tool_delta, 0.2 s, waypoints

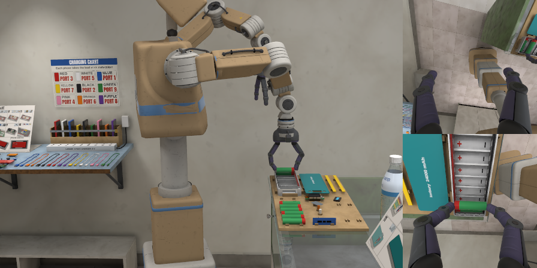R 294 520 1762, 0 100 0, -100 0 9, 60, tips 0 -37 146, 0 39 147. L 238 313 2048, 0 100 0, 16 0 -99, 126, tips 0 75 146, 0 -74 147. Base. Camera 580, -1 22 98, 100 3 0

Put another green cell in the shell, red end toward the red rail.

R500499507500500500486t500511498i500483497 L500500500 B500500500
